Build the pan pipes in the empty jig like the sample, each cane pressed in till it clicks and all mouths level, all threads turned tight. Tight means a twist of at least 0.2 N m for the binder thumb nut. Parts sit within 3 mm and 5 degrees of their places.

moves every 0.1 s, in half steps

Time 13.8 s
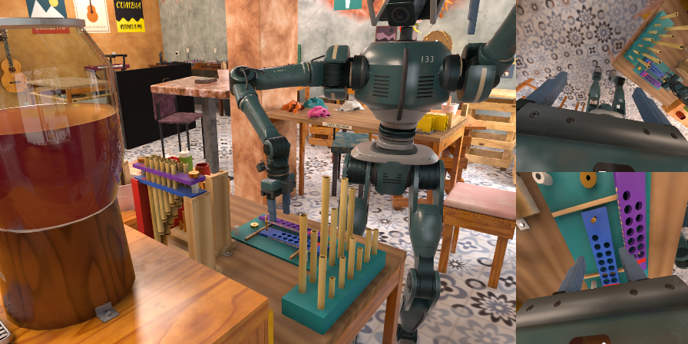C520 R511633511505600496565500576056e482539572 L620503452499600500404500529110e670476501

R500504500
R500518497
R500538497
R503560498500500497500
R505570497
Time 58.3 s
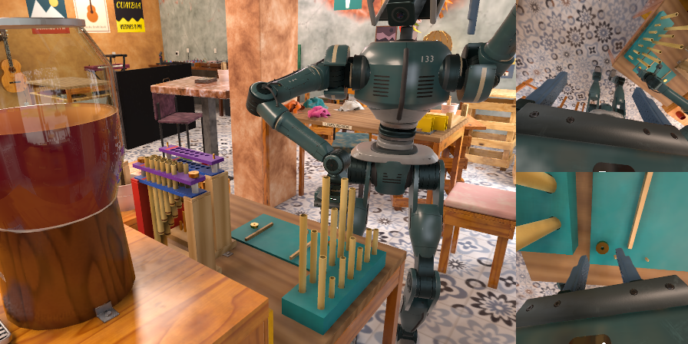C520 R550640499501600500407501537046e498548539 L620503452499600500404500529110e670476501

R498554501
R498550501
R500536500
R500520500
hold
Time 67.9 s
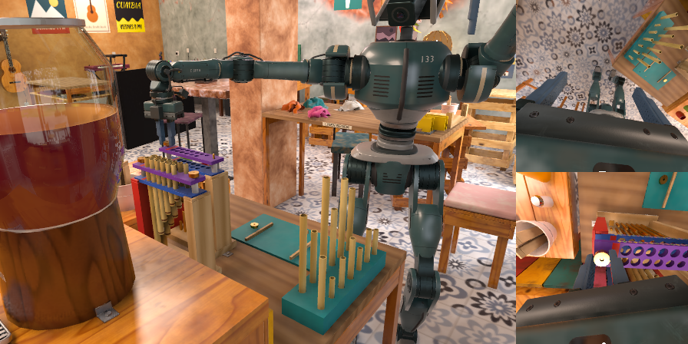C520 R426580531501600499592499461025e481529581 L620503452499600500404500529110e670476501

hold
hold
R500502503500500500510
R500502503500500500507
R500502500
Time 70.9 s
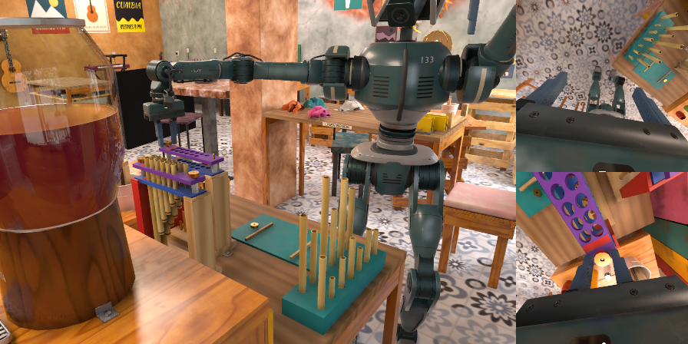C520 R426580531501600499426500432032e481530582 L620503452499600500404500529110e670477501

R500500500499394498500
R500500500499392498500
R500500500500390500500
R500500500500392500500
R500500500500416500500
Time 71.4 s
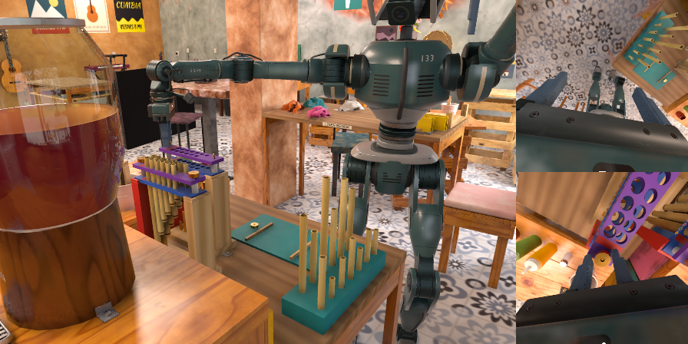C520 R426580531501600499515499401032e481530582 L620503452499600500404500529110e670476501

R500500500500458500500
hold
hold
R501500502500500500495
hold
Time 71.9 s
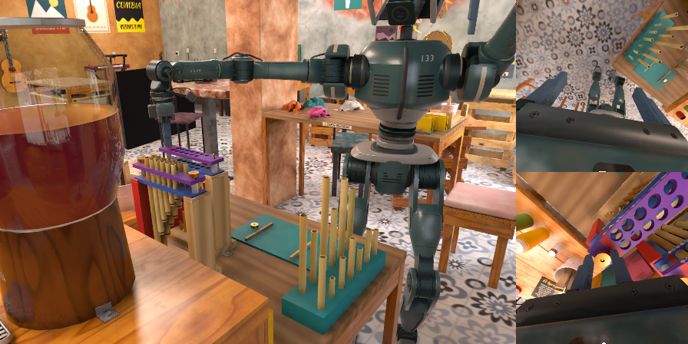C520 R426580531501600499533498406027e481530582 L620503452499600500404500529110e670476501

R500500500500500500495
hold
R498500501500508500500
R498500501500544500500
R498500501500584500495
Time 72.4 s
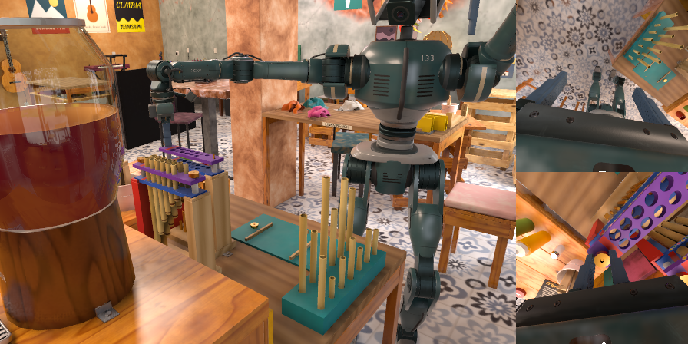C520 R426580531501600498528498404025e481530582 L620503452499600500404500529110e670476501

R498500501501604502500e500492497
R498500501501608502500
R500500503500610500500
R500500503500610500500
R500500503500610500500
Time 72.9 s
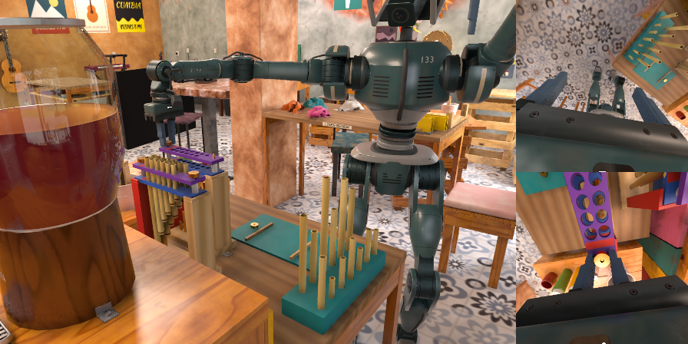C520 R426580531501600499432499427025e481529582 L620503452499600500404500529110e670477501

R500500503500608500500
R500500503500608500500
R500500503502608499500
R500500503502610499500
R501500504502608499500
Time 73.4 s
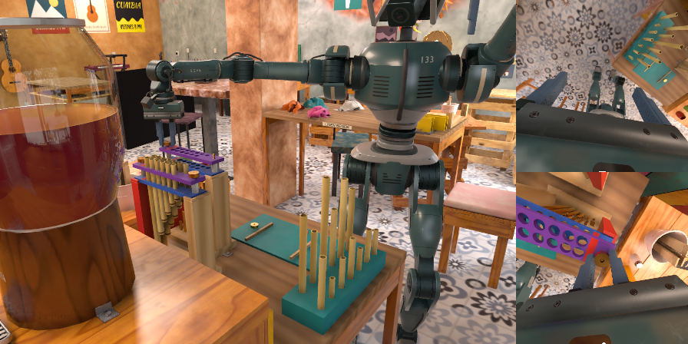C520 R426580531501600499401501516025e481529581 L620503452500600500404500529110e670477501

R501500504500608500500
R500502503500608500500e501492502
R500502503500608500500
R501502502503608500500
R501502502503608500500
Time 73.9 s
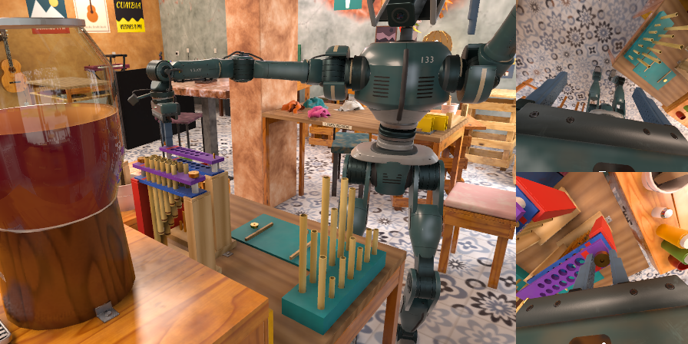C520 R426580531501600498459502591024e481529582 L620503452499600500404500529110e670477501

R501502502502606499500
R501502502500606500500
R500502500500608500500
R500502500502608499500
R500502500502608499500
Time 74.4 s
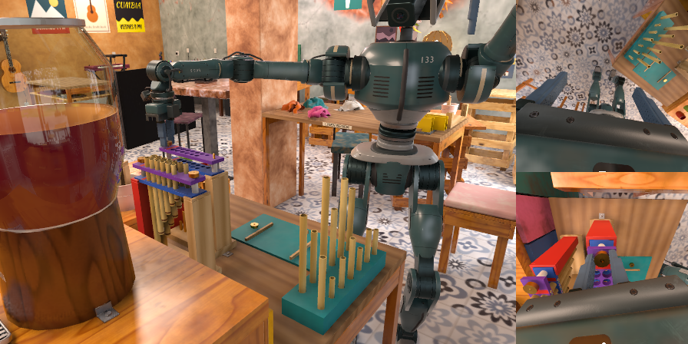C520 R426580531501600499544501590024e481529582 L620503452499600500404500529110e670477501

R502500499500608500500
R503500500500606500500
R500500500500606500500
R500500500500608500500e500494500
R500500500501608502500
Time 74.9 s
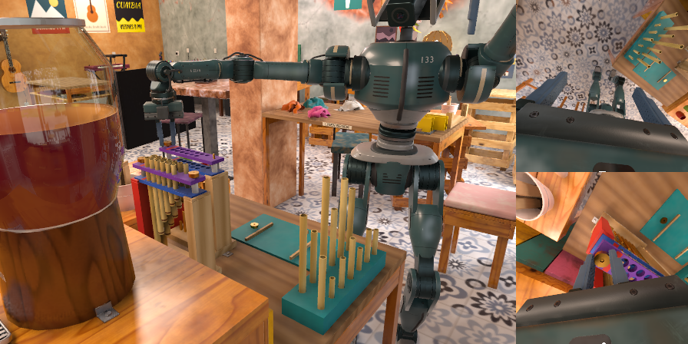C520 R426580531501600499600499504024e481529582 L620503452499600500404500529110e670477501

R500500500501600502500
R500500500500564500500
R500500500500524500500
hold
hold
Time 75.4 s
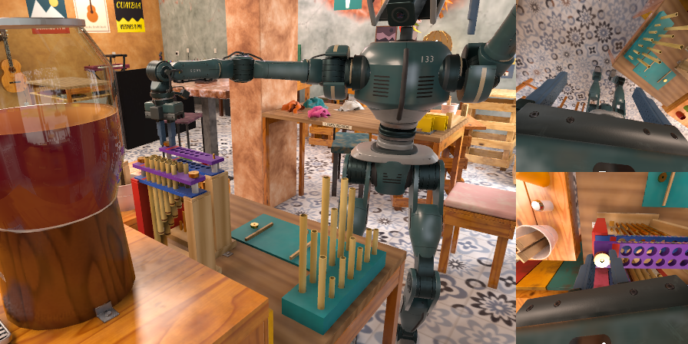C520 R426580531501600499590499457024e481529582 L620503452499600500404500529110e670476501

R500500500500500500510
R500500500500500500508
hold
hold
R500500500500494500500
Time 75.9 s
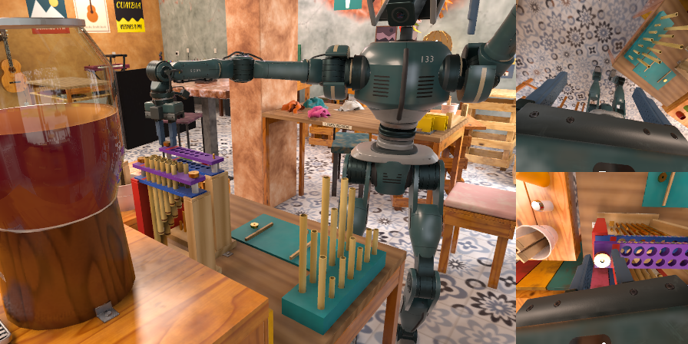C520 R426580531501600499590499457032e481529582 L620503452499600500404500529110e670476501

R500500500500456500500
R500500500500416500500
R500500500500396500500
R500500500500394500500
R498500501500392500500
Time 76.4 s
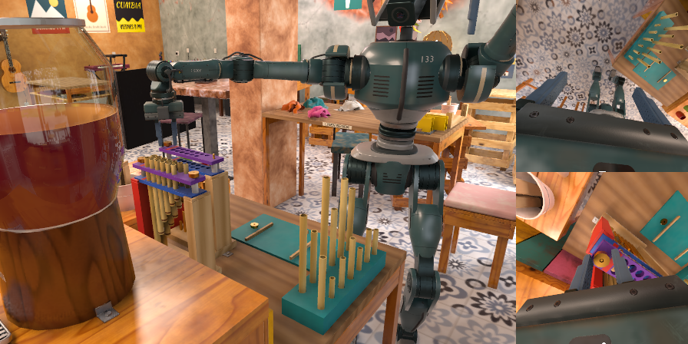C520 R426580531501600499599499515032e481529582 L620503452499600500404500529110e670476501

R498500501500392500500
R500500500500394500500e500496500
R500500500500392500500
R499500498500392500500
R500500500500392500500
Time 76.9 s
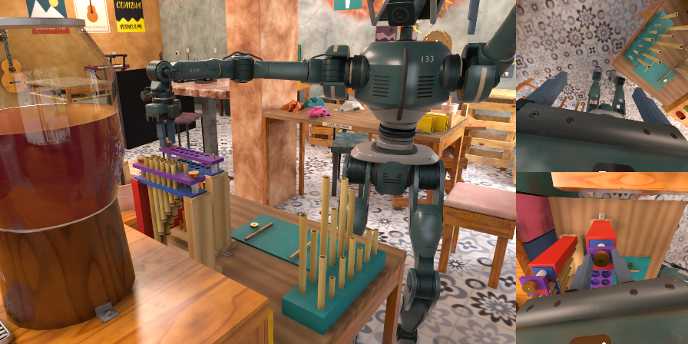C520 R426580531501600499533501594032e481529582 L620503452499600500404500529110e670476501

R500500500500392500500
R500500500500392500500
R500500500500392500500
R500500500500394500500
R500500500500392500500e499496498
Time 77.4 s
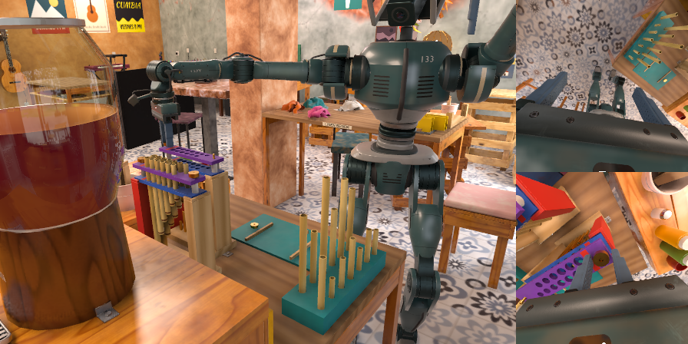C520 R426580531501600499441501580032e481530582 L620503452499600500404500529110e670476501

R500500500500392500500
R499500498500392500500
R500500500500392500500
R500500500500392500500
R500500500500392500500
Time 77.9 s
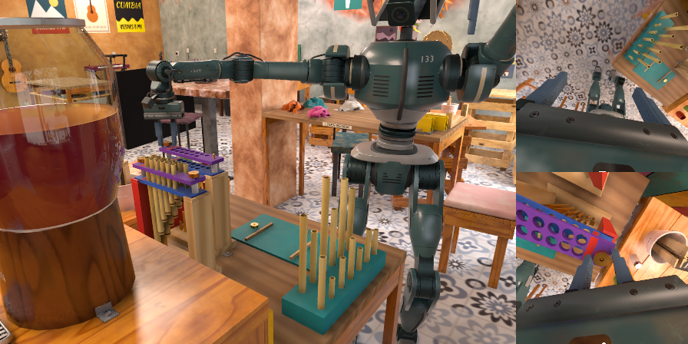C520 R426580531500600499400500494032e481529582 L620503452499600500404500529110e670476501

R499500498502394499500
R499500498502392499500
R500500500500392500500e500494500
R501500502500392500500
R501500502500394500500
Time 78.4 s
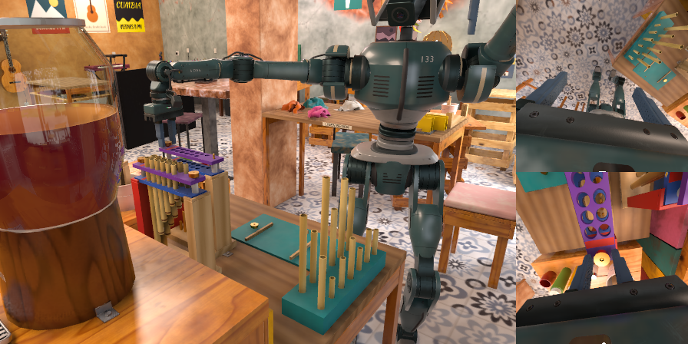C520 R426580531500600499449499414032e481529582 L620503452499600500404500529110e670476501

R500502500500394500500
R499500498500392500500
R499500498500400500500
R500500500500436500500
R500500500502474499500
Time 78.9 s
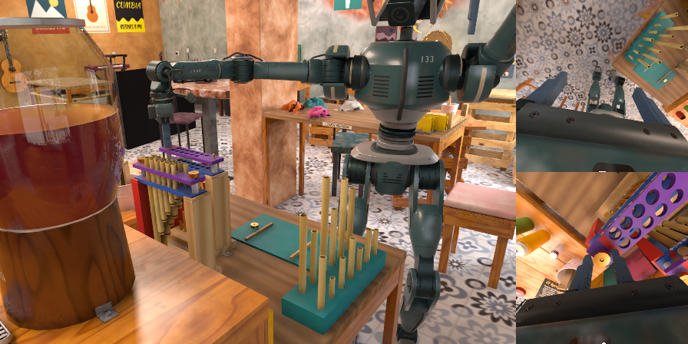C520 R426580531500600499531499405032e481530582 L620503452499600500404500529110e670476501

hold
R500500500500500500500
hold
hold
R500500500500502500495
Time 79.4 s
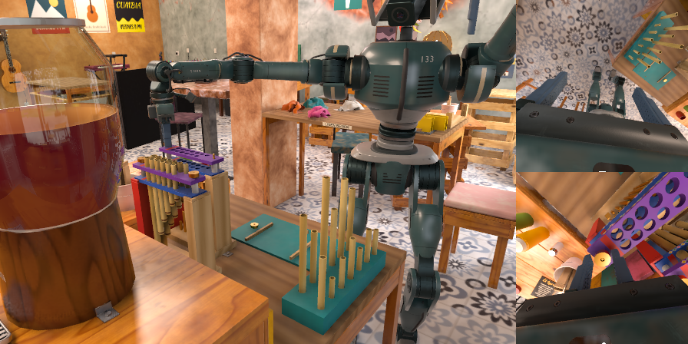C520 R426580531501600499534499406032e481530581 L620503452499600500404500529110e670476501

hold
R500500500500500500495
hold
R500500500500500500495
hold
R500500500500508500500
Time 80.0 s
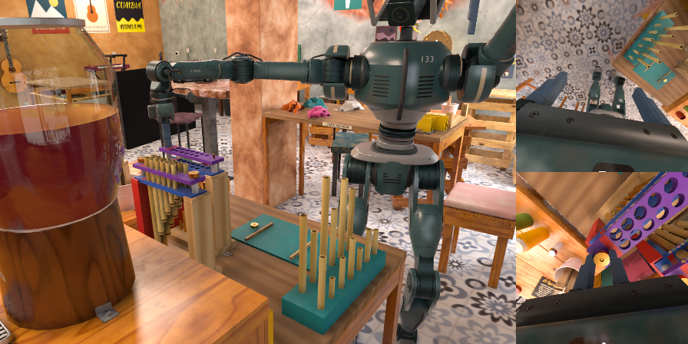C520 R426580531501600499533499406024e481530581 L620503452499600500404500529110e670476501

R500500500500544500500
R500500500500582500500
R500500500500602500500
R500500500500608500500
R500500500500608500500e501496502
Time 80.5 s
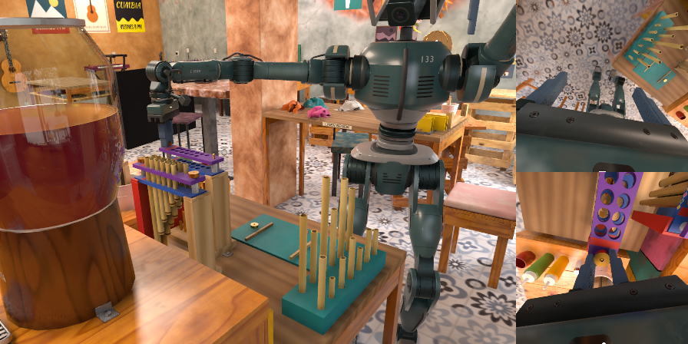C520 R426580531501600499465500406024e481530581 L620503452499600500404500529110e670476501

R500500500500608500500
R500500500498606501500
R500500500500608503500
R500500500500608500500
R500500500500608500500
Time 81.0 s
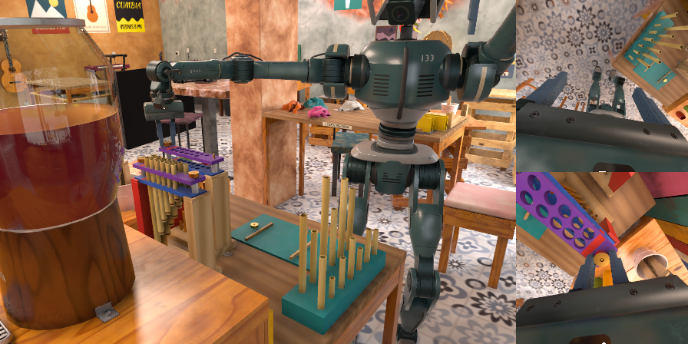C520 R426580531501600499403501477024e481530581 L620503452499600500404500529110e670476501

R500500500500608500500e500492497
R500500500500608500500
R500500500501608502500
R500500500501608502500
R500500500500608500500
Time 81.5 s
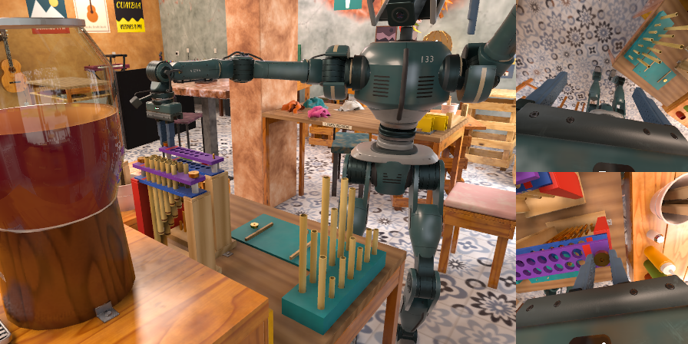C520 R426580531501600499427501568024e481529581 L620503452499600500404500529110e670476501

R498500501500608500500
R498500501500608500500
R498500501500608500500
R500500500500606500505
R500500500501608502500
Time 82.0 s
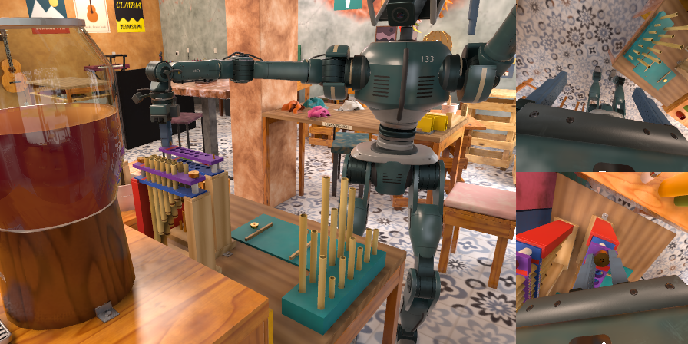C520 R426580531501600499516501599023e481529581 L620503452499600500404500529110e670476501

R500500500501608502500
R500500500500608500500e502496503
R500500500500608500500
R500500500500608500500
R500500500500608500500
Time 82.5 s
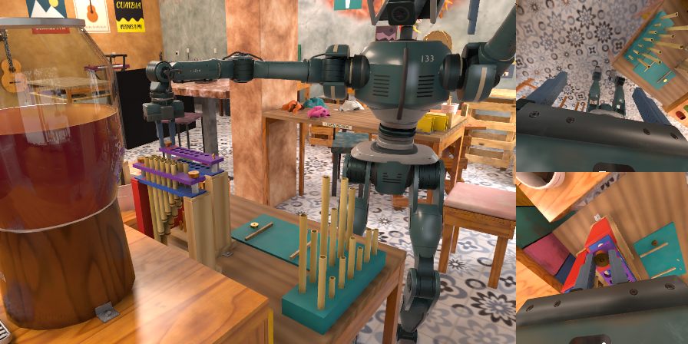C520 R426580531501600499591499541023e481529581 L620503452499600500404500529110e670476501

R500500500500608500500
R500500500500608500500
R498500501500600500500
R498500501501564502500
R500500500501524502500
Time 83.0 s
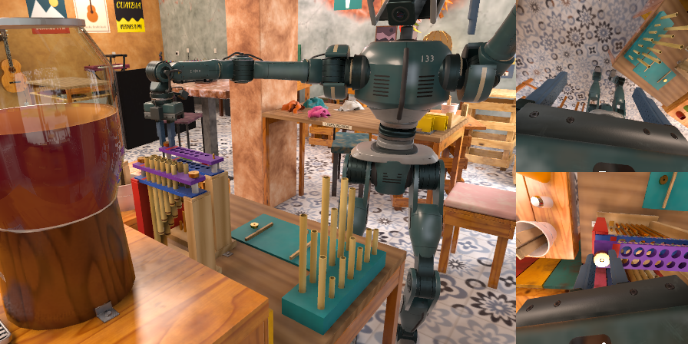C520 R426580531501600499591499459023e481529581 L620503452499600500404500529110e670476501

R500500500500504500500
hold
hold
R498500501500500500510
R498500501500500500509
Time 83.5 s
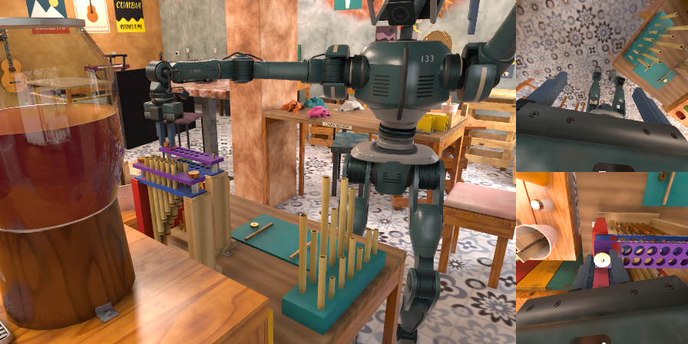C520 R426580531501600499590499457030e481529581 L620503452499600500404500529110e670476501

R500500500
hold
R500500500500492500500
R500500500500456500500e503490500
R500500500500418500500
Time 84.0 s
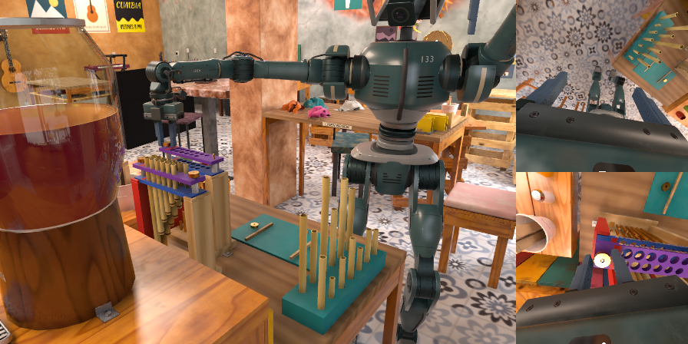C520 R426581531501600499597499477032e481529581 L620503452500600500404500529110e670476501

R500498500500398500500
R500500500500394500500
R500502500500392500500
R500500500500392500500
R501500502500392500500
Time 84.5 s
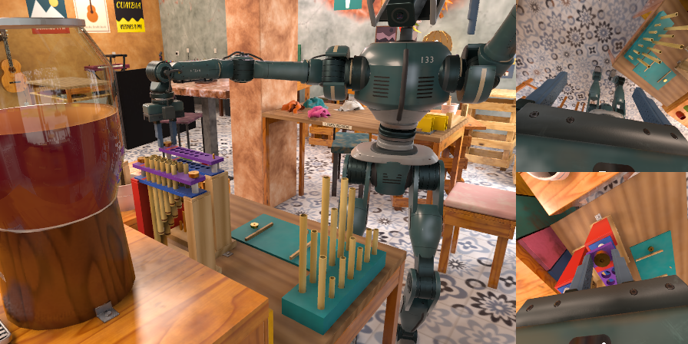C520 R426581531501600499574500567032e481529581 L620503452499600500404500529110e670477501

R500500500500394500500
R500500500500392500500
R500500500500392500500
R500500500500392500500
R500500500500392500500
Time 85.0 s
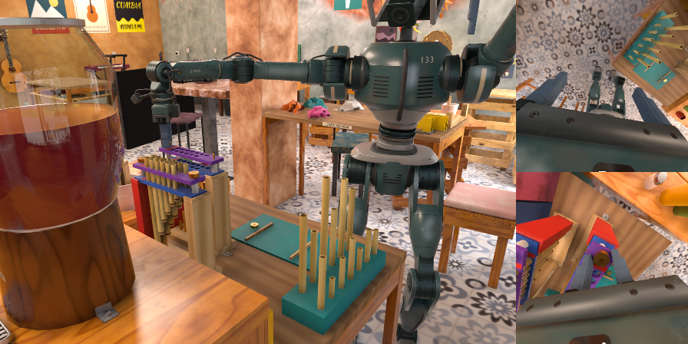C520 R426581531501600499485501599032e481529581 L620503452499600500404500529110e670477501

R500500500500392500500
R500500500500392500500e499492498
R500500500500392500500
R499500498500392500500
R500502500500392500500
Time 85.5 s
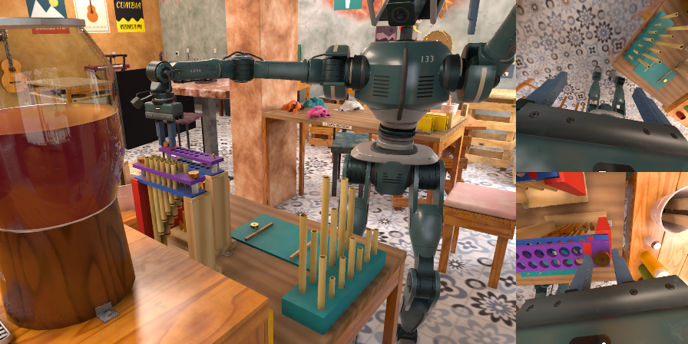C520 R426581531501600499409501542032e481529581 L620503452499600500404500529110e670476501

R500500500500394500500
R500500500500392500500
R500500500500392500500
R500500500500394500500
R500500500500392500500
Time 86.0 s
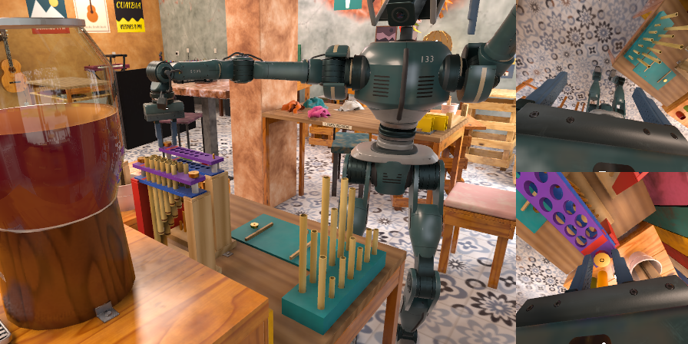C520 R426581531500600499414500449032e481529582 L620503452499600500404500529110e670476501

R500500500502390499500
R500500500502392499500
R500500500500394500500
R500500500500392500500
R500500500500392500500e500494500
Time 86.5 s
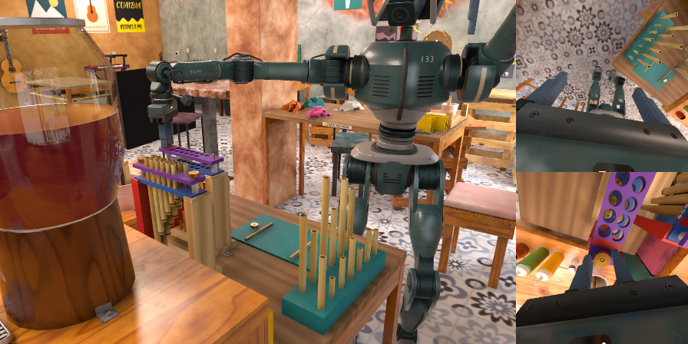C520 R426581531501600499495499400032e481530582 L620503452499600500404500529110e670476501

R500500500500400500500
R500500500500436500500
hold
R500500500500496500500
hold
R500500500500500500495
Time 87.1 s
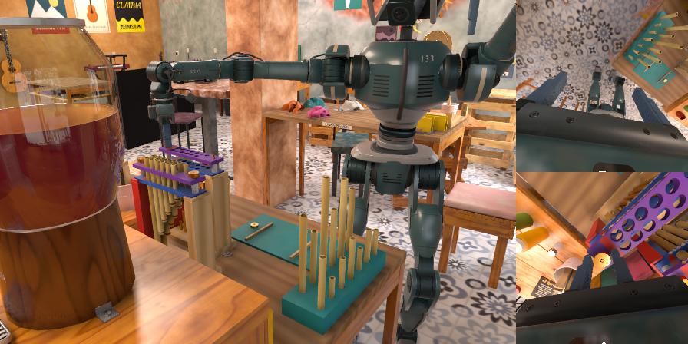C520 R426581531500600499533499406032e481529582 L620503452499600500404500529110e670476501

hold
hold
R500500500500500500495
hold
R500500500500500500495
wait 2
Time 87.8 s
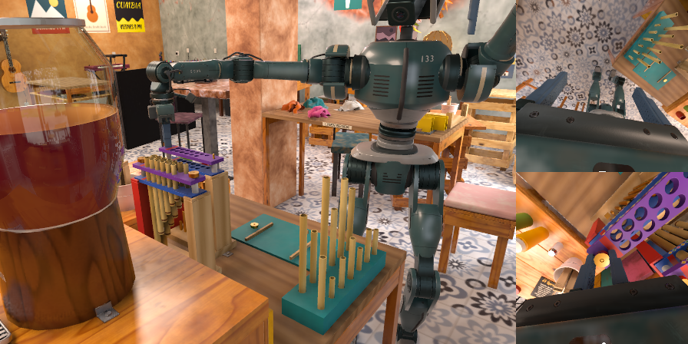C520 R426581531501600499534499406023e481529582 L620503452499600500404500529110e670476501

R500500500500508500500
R500500500500544500500
R500500500500584500500
R500500500500604500500
R500500500500608500500
